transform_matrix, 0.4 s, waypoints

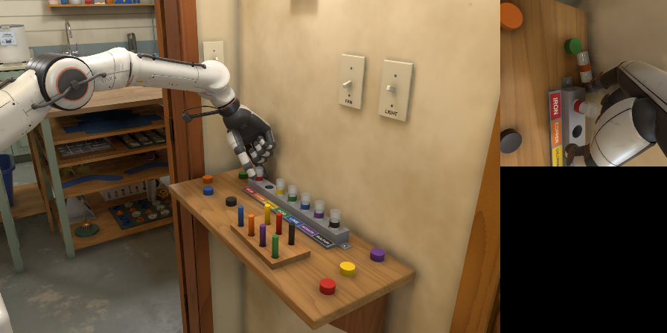R 858 64 70, -5 -61 -79, 82 43 -38, 58, tips 22 31 177, 31 157 173, 9 62 105, -14 57 94, -30 55 85. Camera 161 -786 528, 58 73 -37, 78 -62 -1
matrix: -0.570 0.820 -0.049 0.858 0.668 0.429 -0.608 0.064 -0.477 -0.379 -0.793 0.070; gripper: 0.058; thumb: 0.022 0.031 0.177; index: 0.031 0.157 0.173; middle: 0.009 0.062 0.105; ring: -0.014 0.057 0.094; little: -0.030 0.055 0.085

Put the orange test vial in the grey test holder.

matrix: -0.571 0.820 -0.048 0.859 0.668 0.429 -0.608 0.073 -0.477 -0.379 -0.793 0.068; gripper: 0.061; thumb: 0.022 0.030 0.177; index: 0.032 0.163 0.170
